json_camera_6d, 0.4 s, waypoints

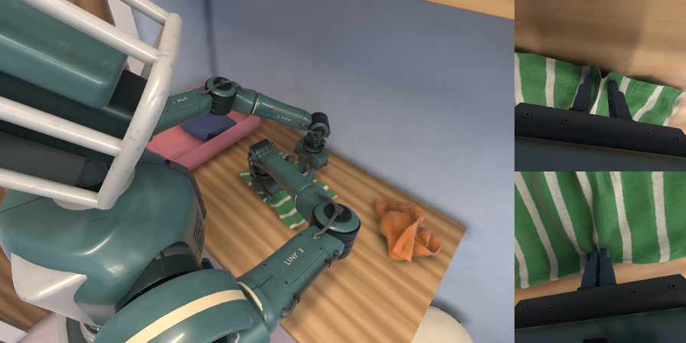R 38 78 894, 12 61 78, 60 58 -55, 2. L 171 8 965, -5 70 71, 60 59 -54, 24. Base. Camera 1475, 2 -69 -72
{"right": {"position": [0.038, 0.078, 0.894], "rotation": [0.791, -0.533, 0.301, 0.601, 0.583, -0.546], "gripper": 0.002}, "left": {"position": [0.171, 0.008, 0.965], "rotation": [0.797, -0.403, 0.450, 0.602, 0.590, -0.538], "gripper": 0.024}, "base": [0.000, 0.000, 0.000]}

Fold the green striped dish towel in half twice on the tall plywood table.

{"right": {"position": [0.038, 0.081, 0.896], "rotation": [0.791, -0.531, 0.304, 0.601, 0.582, -0.548], "gripper": 0.000}, "left": {"position": [0.173, 0.013, 0.966], "rotation": [0.796, -0.398, 0.455, 0.602, 0.589, -0.538], "gripper": 0.034}, "base": [0.000, 0.000, 0.000]}
